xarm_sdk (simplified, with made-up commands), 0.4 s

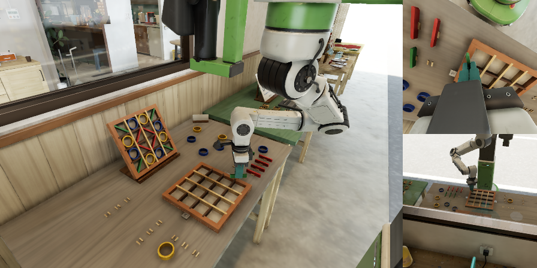R 451 -70 65, -4 -4 -100, -60 80 -1, 6. Base. Camera 175 571 650, 51 -70 -51, -80 -60 2
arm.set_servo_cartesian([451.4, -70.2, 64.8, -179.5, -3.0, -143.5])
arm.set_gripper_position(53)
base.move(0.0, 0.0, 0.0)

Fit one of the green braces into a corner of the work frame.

arm.set_servo_cartesian([436.8, -47.2, 49.6, -179.9, -4.1, -134.6])
arm.set_gripper_position(2)
